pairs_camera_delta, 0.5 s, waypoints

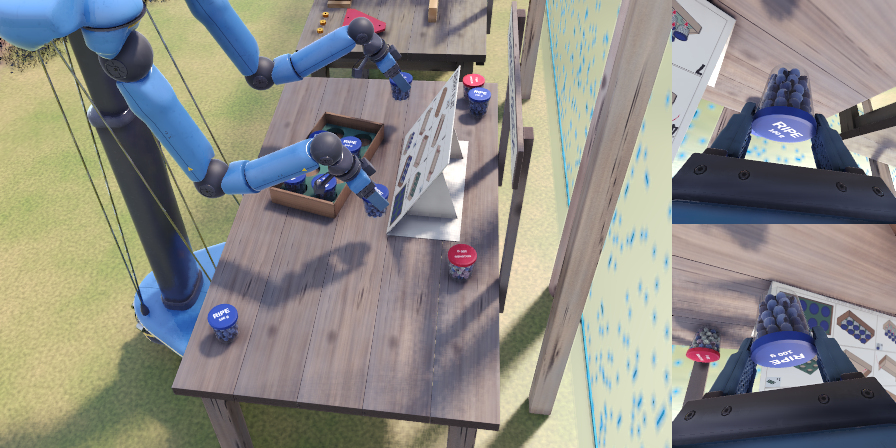R 101 -72 1697, 55 44 71, -35 -64 68, 65. L 198 -434 2042, 58 48 66, -24 -67 70, 65. Base. Camera 1304, -7 -70 -71

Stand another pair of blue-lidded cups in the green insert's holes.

R: position x=-79 y=-129 z=+129 rotation rx=-0.4 ry=-8.8 rz=-8.6 grip=-4 | L: position x=-103 y=+68 z=-64 rotation rx=-0.4 ry=-4.0 rz=-4.0 grip=-4 | base forward=+0 left=+0 turn_left=+0.0
